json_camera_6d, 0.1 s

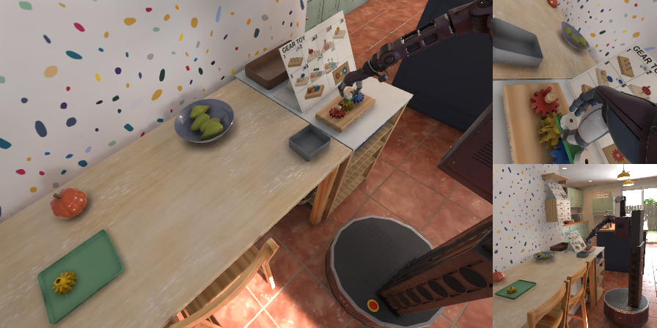R 435 -297 1032, 11 58 81, -96 -16 24, 32, tips 13 17 105, 20 62 105, 5 62 105, -8 33 54, -18 33 48. Base. Camera 809, -11 -58 -81
{"arm": {"position": [0.435, -0.297, 1.032], "rotation": [-0.268, 0.801, -0.536, -0.957, -0.160, 0.240], "gripper": 0.032, "thumb": [0.013, 0.017, 0.105], "index": [0.020, 0.062, 0.105], "middle": [0.005, 0.062, 0.105], "ring": [-0.008, 0.033, 0.054], "little": [-0.018, 0.033, 0.048]}, "base": [0.000, 0.000, 0.000]}

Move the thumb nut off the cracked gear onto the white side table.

{"arm": {"position": [0.436, -0.295, 1.032], "rotation": [-0.392, 0.768, -0.507, -0.914, -0.261, 0.311], "gripper": 0.032, "thumb": [0.014, 0.018, 0.105], "index": [0.020, 0.062, 0.105], "middle": [0.005, 0.062, 0.105], "ring": [-0.009, 0.033, 0.054], "little": [-0.018, 0.033, 0.049]}, "base": [0.000, 0.000, 0.000]}
